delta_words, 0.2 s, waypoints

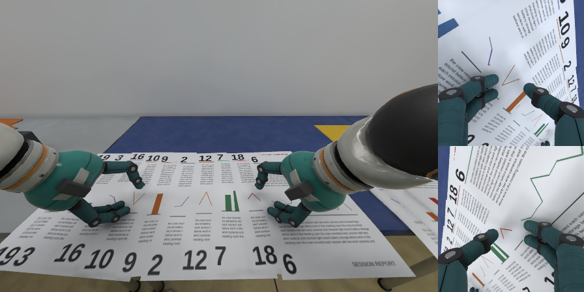R 105 263 192, -27 88 39, 52 47 -71, 36, tips 0 -27 146, 12 26 147, -12 26 147. L -191 263 193, 28 88 38, 50 -48 73, 35, tips 0 27 146, 12 -25 147, -12 -26 147. Base. Head 0 35. Camera 1041, 0 57 82, 100 0 0

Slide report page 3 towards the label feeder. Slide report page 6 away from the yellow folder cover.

R down 2 near 4 cw 1 open 5t500500500i500503501m500506501 L down 2 near 1 tipaway 0 open 5t500500500i500495500m500495501 B500500500
